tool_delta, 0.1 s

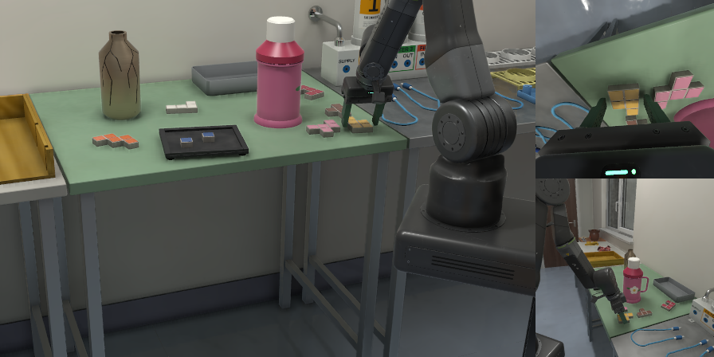R 238 656 1863, -7 92 38, -98 0 -20, 66. Base. Camera 680, 1 40 92, 100 -2 0

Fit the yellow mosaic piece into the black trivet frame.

R500499501 B500500500
